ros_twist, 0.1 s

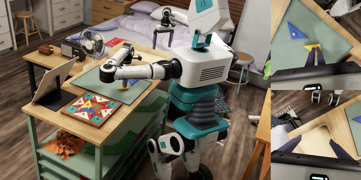R 544 -70 961, 0 0 -100, 0 100 0, 128. L 335 331 820, 0 0 -100, -99 17 0, 10. Base. Camera -965 1003 1687, 74 -43 -52, -46 -89 8

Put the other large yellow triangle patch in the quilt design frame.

right_twist: {linear: {x: 0.000, y: 0.000, z: 0.000}, angular: {x: 0.00, y: 0.00, z: 0.00}}
right_gripper: {position: 0.128}
left_twist: {linear: {x: -0.032, y: 0.042, z: 0.099}, angular: {x: 0.00, y: 0.00, z: 0.07}}
left_gripper: {position: 0.000}
cmd_vel: {linear: {x: 0.000, y: 0.000}, angular: {z: 0.00}}
